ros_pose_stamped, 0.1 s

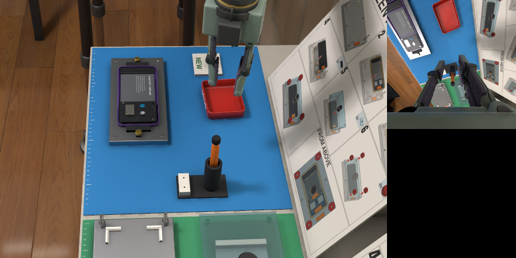R 788 175 170, -1 0 -100, 24 97 0, 30. Camera 1552 73 851, -69 5 -72, 2 100 5
pose: {position: {x: 0.7880, y: 0.1749, z: 0.1701}, orientation: {x: -0.121, y: -0.993, z: 0.002, w: 0.003}}
gripper: {position: 0.0304}

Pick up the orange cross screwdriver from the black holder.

pose: {position: {x: 0.8402, y: 0.1656, z: 0.1701}, orientation: {x: -0.147, y: -0.989, z: -0.002, w: 0.001}}
